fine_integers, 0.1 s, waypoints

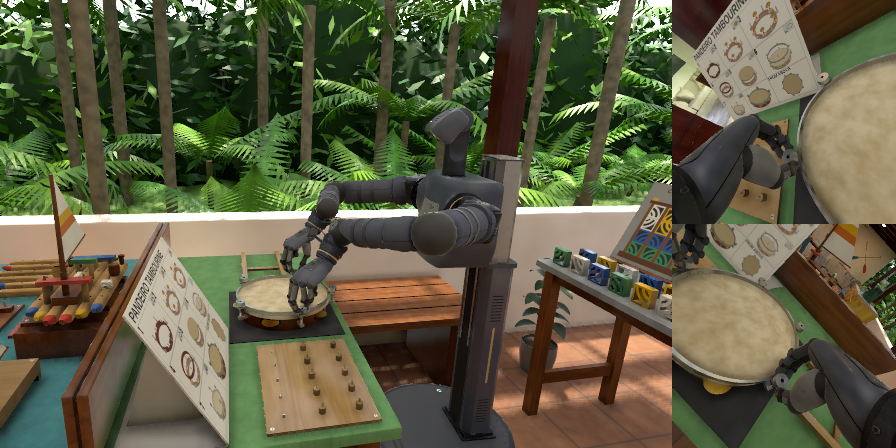R 533 -29 66, 4 2 -100, 94 33 5, 15, tips 10 32 123, 24 62 125, 6 63 125, -10 40 58, -22 41 53. L 540 245 68, 4 3 -100, -86 -52 -5, 14, tips 21 -31 124, 24 -62 126, 6 -59 124, -9 -40 59, -21 -40 53. Base. Camera 652 1300 581, -17 -95 -26, -98 17 4
53330,-2938,6609,17999,25466,714,1489,1001,3235,12328,2369,6162,12455,584,6286,12512,-969,4029,5805,-2153,4052,5288,53993,24459,6792,-26967,15223,-347,1381,2080,-3134,12410,2441,-6162,12564,554,-5869,12431,-944,-3999,5876,-2100,-3959,5300,0,0,0

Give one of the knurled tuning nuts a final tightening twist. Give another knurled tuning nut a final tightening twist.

53348,-2962,6643,22161,21793,561,46,2117,5946,11217,2138,4944,11980,561,4902,11882,-975,4074,5709,-2139,4124,5160,54056,24309,6819,-23876,19737,-549,54,1357,-5862,11269,2137,-4485,11970,548,-4945,12027,-999,-4057,5717,-2063,-3965,5236,5,-1,-15
